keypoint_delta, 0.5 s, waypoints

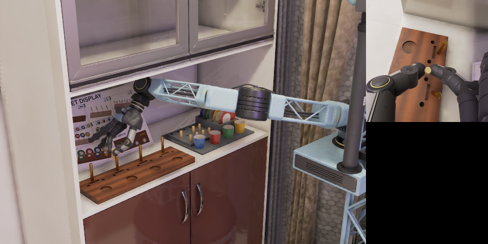R -280 829 1774, -46 75 -48, -77 -7 63, 5, tips 0 -14 175, 30 101 174, 0 14 177, -30 96 176. Camera 970, 0 37 93, 100 1 0

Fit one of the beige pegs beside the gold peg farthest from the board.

R410513456513498489518498479t500521490i500506496m500468483r500500500
